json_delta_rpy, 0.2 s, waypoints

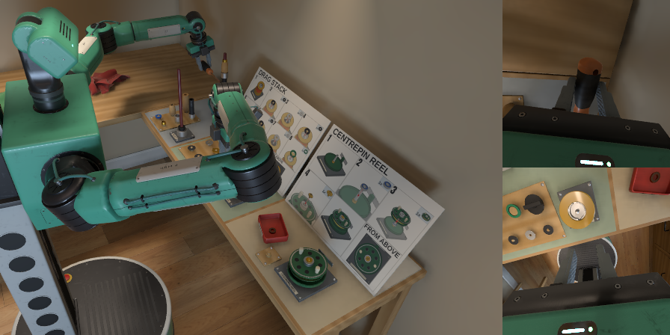R 490 -63 186, 0 1 -100, 5 -100 -1, 32. L 651 644 135, 22 9 -97, 97 13 23, 33. Base. Camera 136 -982 949, 34 70 -63, 92 -39 6

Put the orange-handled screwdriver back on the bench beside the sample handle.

{"right": {"position": {"x": 0.0, "y": -0.1, "z": 0.0}}, "left": {"position": {"x": 39.9, "y": -18.3, "z": -17.3}, "rotation": {"roll": 0.3, "pitch": -0.4, "yaw": 0.0}, "grip": 0.21}}
